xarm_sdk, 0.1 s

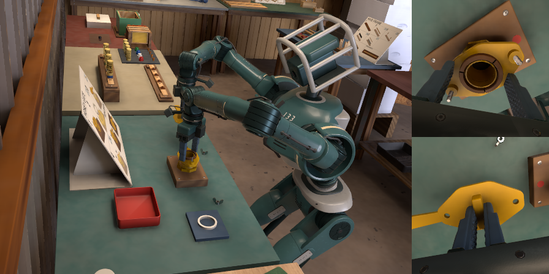R 435 -162 141, 0 -1 -100, -9 100 -1, 11. L 438 30 88, 0 0 -100, -64 -77 1, 70. Base. Camera 688 1219 787, -22 -86 -46, -98 18 12
right.set_servo_cartesian([435.0, -161.5, 141.3, -179.6, -0.1, -174.8])
right.set_gripper_position(85)
left.set_servo_cartesian([438.3, 29.6, 87.9, 179.7, 0.1, -39.8])
left.set_gripper_position(538)
base.move(0.0, 0.0, 0.0)

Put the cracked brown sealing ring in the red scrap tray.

right.set_servo_cartesian([434.9, -161.5, 141.5, -179.6, -0.1, -174.8])
right.set_gripper_position(2)
left.set_servo_cartesian([438.4, 29.6, 88.1, 179.7, 0.1, -39.8])
left.set_gripper_position(235)
